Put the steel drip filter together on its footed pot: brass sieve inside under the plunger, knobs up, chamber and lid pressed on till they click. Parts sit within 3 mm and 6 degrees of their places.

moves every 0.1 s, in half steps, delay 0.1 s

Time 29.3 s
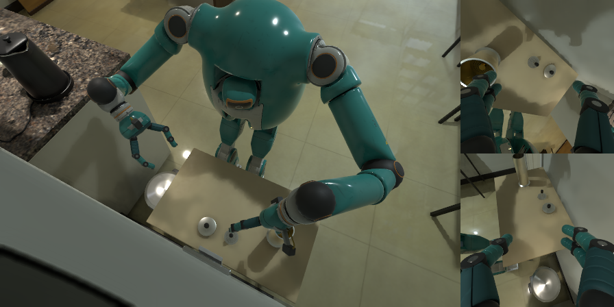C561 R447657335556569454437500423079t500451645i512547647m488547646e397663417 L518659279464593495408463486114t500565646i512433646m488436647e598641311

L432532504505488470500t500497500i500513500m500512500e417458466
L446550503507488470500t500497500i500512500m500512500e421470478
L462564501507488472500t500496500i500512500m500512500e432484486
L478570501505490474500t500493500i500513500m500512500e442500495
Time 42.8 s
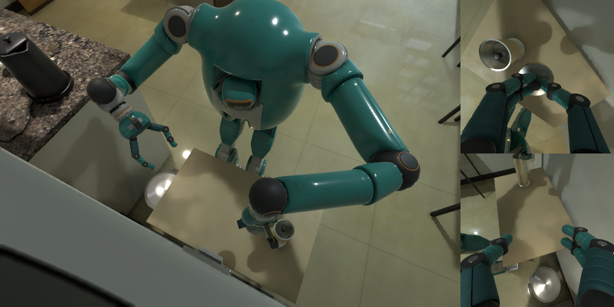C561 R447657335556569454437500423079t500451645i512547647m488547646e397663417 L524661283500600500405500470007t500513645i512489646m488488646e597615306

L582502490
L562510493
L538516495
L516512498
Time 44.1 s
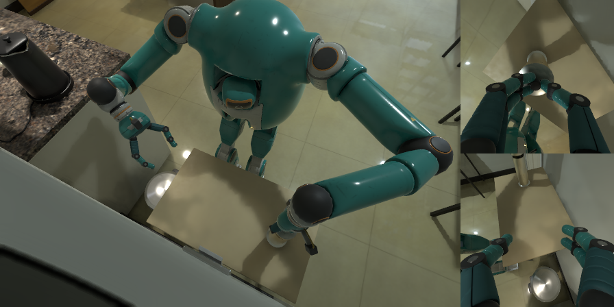C561 R447657335556569454437500423079t500451645i512547647m488547646e397663417 L541664281501600500405501470007t500513645i512489646m488488646e608614311

L498516500
L498520500
L500522500
L500520500
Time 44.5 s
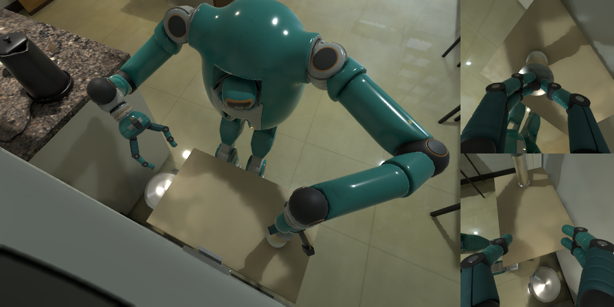C561 R447657335556569454437500423079t500451645i512547647m488547646e397663417 L541669281502600500405502470007t500513645i512489646m488488646e607616311

L500520500
L500524500
L500524500
L502522500
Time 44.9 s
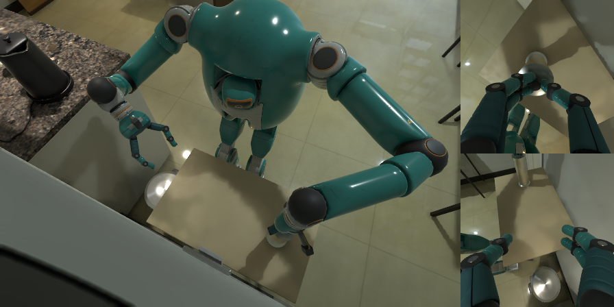C561 R447657335556569454437500423079t500451645i512547647m488547646e397663417 L541669281501600499405501470007t500512645i512489646m488487646e608616311

L502510500
L502496500
L502494500
L500494500
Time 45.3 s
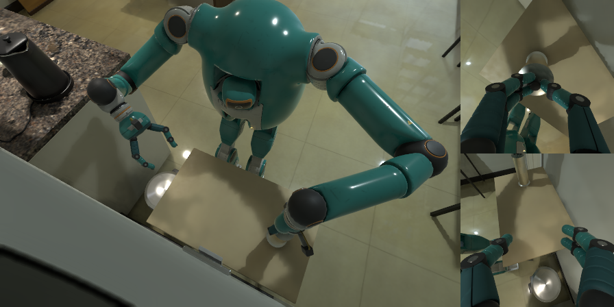C561 R447657335556569454437501423079t500451645i512547647m488547646e397663417 L541669281502600500405502470007t500512645i512489646m488487646e608616311

hold
L500494500
L500496500
hold
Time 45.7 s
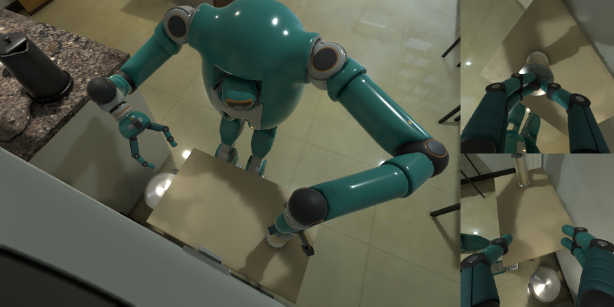C561 R447657335556569454437500423079t500451645i512547647m488547646e397663417 L541668281502600500405502470007t500512645i512489646m488487646e608616311

hold
hold
hold
hold
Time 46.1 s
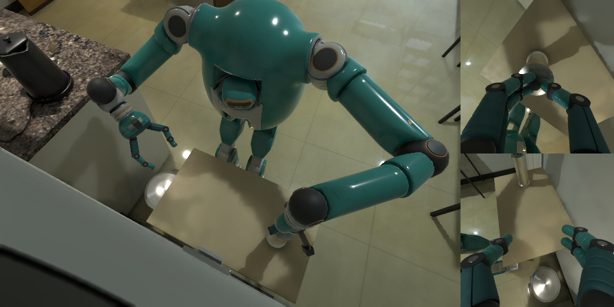C561 R447657335556569454437500423079t500451645i512547647m488547646e397663417 L541668281502600500405502470007t500512645i512489646m488487646e608616311

hold
L500502500t500490496i500507497m500508497
L500506500t500496499i500503499m500503499
Lt500501500i500499500m500499500
Lt500502500i500498500m500498500
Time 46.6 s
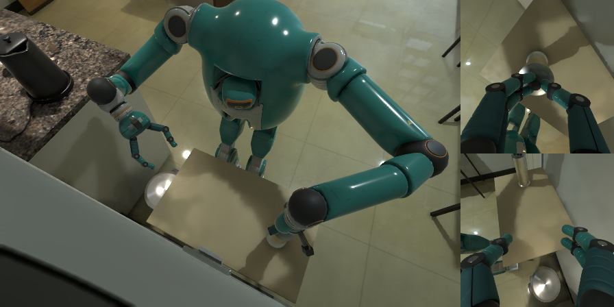C561 R447657335556569454437500423079t500451645i512547647m488547646e397663417 L541669281502600500405502470010t500514645i512488646m488487647e608616311

L500500502t500503500i500497500m500497500
L500496502t500504500i500496500m500496500
L500486500t500512500i500487500m500489500
L502472502t500513500i500487500m500488500
L506458520m500490500
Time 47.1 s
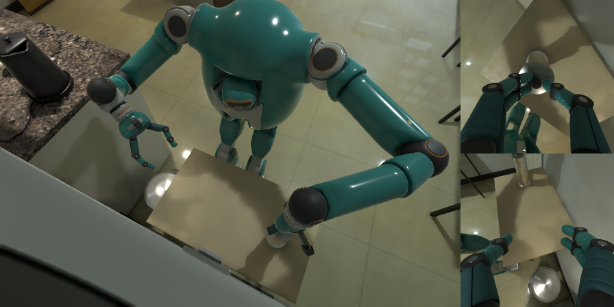C561 R447657335556569454437500423079t500451645i512547647m488547646e397663417 L541667281502600500405502470025t500522645i512480646m488480647e608615311

L513452542
L522462570
L528478587i500499500
L530492593e545468535
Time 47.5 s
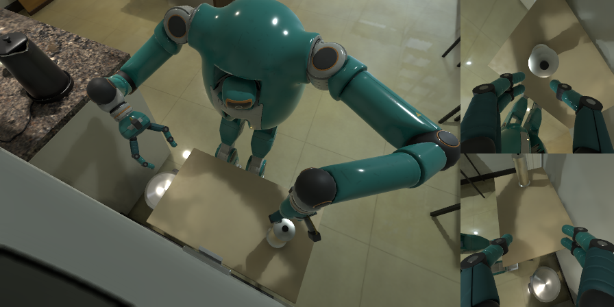C561 R447657335556569454437500423079t500451645i512547647m488547646e397663417 L544658292502600499405501470040t500529645i512473646m488472647e615609316

L528498587e541468535
L522500570
L515500550
L509500526
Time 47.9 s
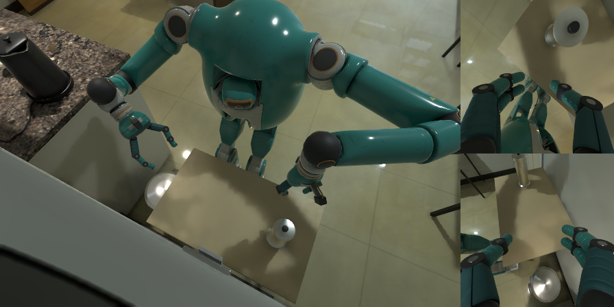C561 R447657335556569454437500423079t500451645i512547647m488547646e397663417 L549658309502600499405501470040t500529645i512472646m488472647e622603322

L502500508
hold
hold
hold
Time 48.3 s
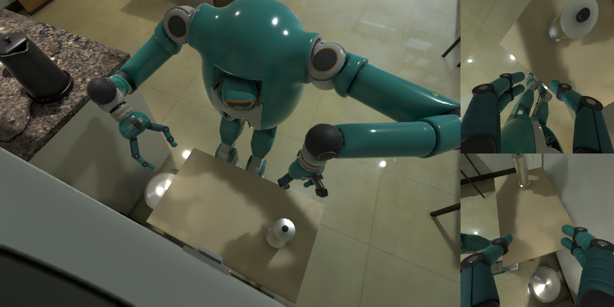C561 R447657335556569454437500423079t500451645i512547647m488547646e397663417 L550658311502600500405501470040t500529645i512472646m488472647e622603322

hold
hold
hold
hold
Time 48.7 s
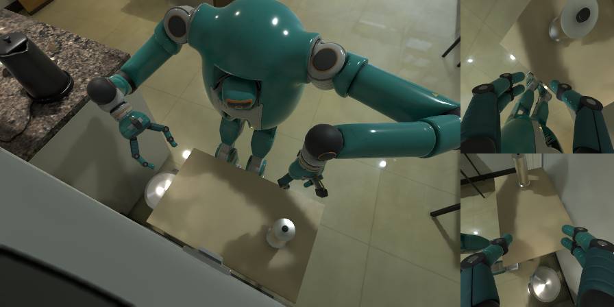C561 R447657335556569454437500423079t500451645i512547647m488547646e397663417 L550658311502600500405502470040t500529645i512472646m488472647e622603322

hold
hold
hold
hold
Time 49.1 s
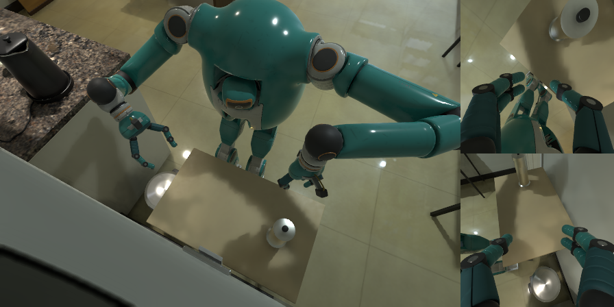C561 R447657335556569454437500423079t500451645i512547647m488547646e397663417 L550658311502600500405502470040t500529645i512472646m488472647e622603322

done
